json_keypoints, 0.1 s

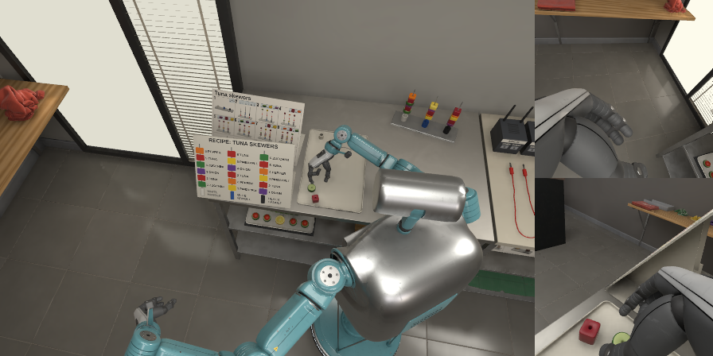R 485 -12 95, -43 16 -89, 36 93 0, 26, tips 15 18 124, 15 75 126, 6 44 74. L 218 684 340, 37 -64 -67, -52 -74 42, 36, tips 15 -21 125, 21 -72 126, 4 -72 125. Base. Camera -176 470 1433, 49 -19 -85, -45 -89 -6
{"right": {"points": [536.9, -32.2, 201.6, 477.0, -34.0, 95.1, 493.7, 9.2, 95.0], "thumb": [14.9, 18.2, 124.4], "index": [15.2, 75.4, 125.6], "middle": [6.0, 43.6, 74.0]}, "left": {"points": [173.9, 760.7, 421.0, 203.5, 663.0, 352.1, 232.7, 704.5, 328.4], "thumb": [14.9, -21.4, 124.5], "index": [21.3, -72.4, 125.7], "middle": [3.9, -72.4, 125.0]}, "base": [0.0, 0.0, 0.000]}

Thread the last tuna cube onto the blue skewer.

{"right": {"points": [527.9, -17.6, 182.7, 468.8, -22.7, 75.9, 482.4, 21.3, 76.2], "thumb": [15.0, 18.2, 124.4], "index": [15.1, 75.2, 125.6], "middle": [6.0, 43.7, 74.2]}, "left": {"points": [173.7, 760.8, 420.6, 203.3, 663.0, 351.7, 232.5, 704.5, 328.1], "thumb": [14.9, -21.5, 124.5], "index": [21.2, -72.6, 125.7], "middle": [4.6, -72.9, 125.4]}}
